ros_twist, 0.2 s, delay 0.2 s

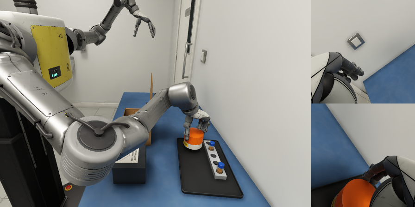R 691 -87 88, 0 -1 -100, 86 51 -1, 72, tips 11 7 134, 27 95 135, 6 95 135, -11 46 60. L 449 506 463, 0 0 -100, -100 0 0, 104, tips 9 10 133, 25 -112 135, 6 -113 135, -11 -113 131. Base. Camera 492 -668 480, 4 92 -40, 100 -3 4

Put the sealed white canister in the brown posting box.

right_twist: {linear: {x: -0.002, y: 0.062, z: 0.213}, angular: {x: -0.01, y: -0.01, z: 0.63}}
right_gripper: {position: 0.057}
right_thumb: {thumb_x: 0.000, thumb_y: 0.000, thumb_z: -0.005}
right_index: {index_x: 0.000, index_y: 0.000, index_z: 0.000}
right_middle: {middle_x: 0.000, middle_y: 0.000, middle_z: 0.000}
right_ring: {ring_x: 0.000, ring_y: 0.000, ring_z: 0.000}
left_twist: {linear: {x: 0.000, y: 0.000, z: 0.000}, angular: {x: 0.00, y: 0.00, z: 0.00}}
left_gripper: {position: 0.104}
left_thumb: {thumb_x: 0.000, thumb_y: 0.000, thumb_z: 0.000}
left_index: {index_x: 0.000, index_y: 0.000, index_z: 0.000}
left_middle: {middle_x: 0.000, middle_y: 0.000, middle_z: 0.000}
left_ring: {ring_x: 0.000, ring_y: 0.000, ring_z: 0.000}
cmd_vel: {linear: {x: 0.000, y: 0.000}, angular: {z: 0.00}}
